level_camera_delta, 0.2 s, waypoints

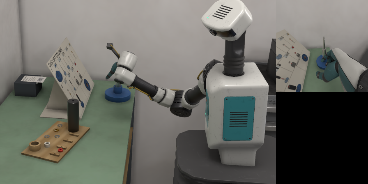R -92 708 1781, -56 76 33, 41 -9 91, 23, tips 15 20 124, 15 74 125, 6 43 74, -10 40 66, -22 39 59. Base. Camera 1692, 2 41 91, 100 -5 0

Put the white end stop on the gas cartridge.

R473499447501480495501t500499500i500501499m500500500r500501500l501500500
